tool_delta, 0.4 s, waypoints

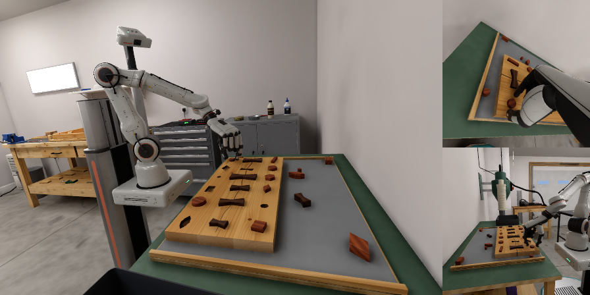R 18 304 1015, 2 100 -2, 80 -3 -60, 24, tips 21 34 176, 21 96 178, 9 62 101, -14 58 90, -31 56 80. Base. Camera 369, -3 25 97, 99 10 0

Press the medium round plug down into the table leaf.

R501481486506500500497t501503501i500500500m500499505r500500503l500500504
